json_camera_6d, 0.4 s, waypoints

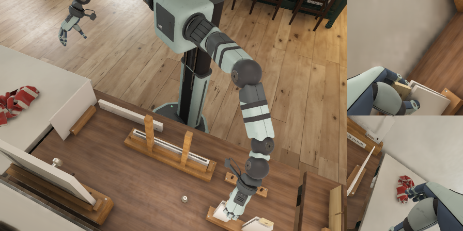R -463 -354 1040, -4 58 81, -82 45 -36, 81, tips 13 -10 103, 18 89 104, 3 90 105, -11 90 102. L 191 325 778, -4 58 81, 48 -70 53, 17, tips 13 -20 104, 18 -50 105, 3 -49 106, -11 -47 103. Base. Camera 1007, 4 -58 -81
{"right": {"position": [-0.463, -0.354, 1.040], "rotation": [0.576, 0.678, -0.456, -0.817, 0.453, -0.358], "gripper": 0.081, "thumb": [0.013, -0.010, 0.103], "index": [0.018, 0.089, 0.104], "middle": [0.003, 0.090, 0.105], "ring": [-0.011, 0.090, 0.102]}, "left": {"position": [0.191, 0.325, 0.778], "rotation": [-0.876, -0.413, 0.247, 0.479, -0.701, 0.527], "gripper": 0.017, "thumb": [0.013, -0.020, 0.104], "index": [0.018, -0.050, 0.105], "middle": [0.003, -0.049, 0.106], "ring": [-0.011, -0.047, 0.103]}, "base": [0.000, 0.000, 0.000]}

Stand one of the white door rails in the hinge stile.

{"right": {"position": [-0.463, -0.354, 1.040], "rotation": [0.576, 0.678, -0.457, -0.817, 0.452, -0.359], "gripper": 0.081, "thumb": [0.013, -0.010, 0.103], "index": [0.018, 0.089, 0.104], "middle": [0.003, 0.090, 0.105], "ring": [-0.011, 0.090, 0.102]}, "left": {"position": [0.191, 0.325, 0.778], "rotation": [-0.877, -0.413, 0.247, 0.479, -0.702, 0.527], "gripper": 0.000, "thumb": [0.019, -0.068, 0.078], "index": [0.016, -0.021, 0.091], "middle": [0.004, -0.037, 0.099], "ring": [-0.009, -0.037, 0.099]}, "base": [0.000, 0.000, 0.000]}
